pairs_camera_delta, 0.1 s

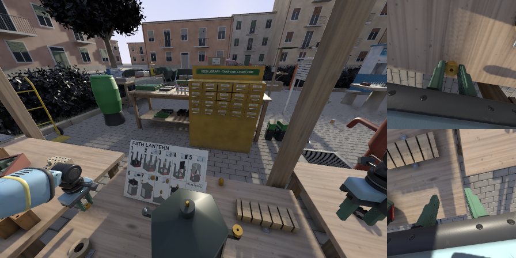R 445 241 354, 1 89 46, 98 9 -19, 50. L -497 355 602, 0 88 47, -26 46 -85, 24. Base. Camera 1359, 0 -88 -47

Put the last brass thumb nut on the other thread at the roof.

R: position x=+0 y=+0 z=+0 | L: position x=+25 y=-33 z=-29 rotation rx=+0.1 ry=-0.4 rz=-0.3 grip=-6 | base forward=+0 left=+0 turn_left=+0.0
